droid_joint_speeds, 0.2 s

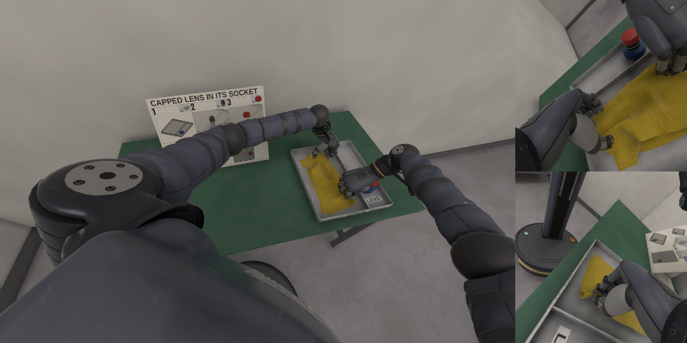R joints 66 8 -79 39 104 -88 -112, 550 -57 26, 0 0 -100, -73 68 0, 0, tips 17 36 123, 22 48 125, 4 43 123, -12 47 121, -27 49 109. L joints 58 18 -61 58 61 -60 -12, 658 100 44, -11 11 -99, -73 67 16, 51, tips 15 -14 124, 21 -80 125, 4 -80 125, -12 -80 121, -28 -82 109. Torso joints 738. Base. Head 36 56. Camera 108 42 637, 45 33 -83, 58 -81 0

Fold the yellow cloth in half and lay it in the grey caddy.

[0.00, 0.00, 0.00, 0.02, 0.00, 0.00, 0.01, 1.00, 0.000, 0.000, 0.000, 0.000, 0.000, 0.000, 0.000, 0.000, 0.000, 0.000, 0.000, 0.000, 0.000, 0.000, 0.000, 0.33, -0.44, -0.13, -0.77, 0.04, -0.47, -0.16, 0.48, 0.000, 0.000, 0.000, 0.000, 0.000, 0.000, 0.000, 0.000, 0.000, 0.000, 0.000, 0.000, 0.000, 0.000, 0.000, 0.000, 0.000, 0.000, 0.00, 0.00, 0.00]
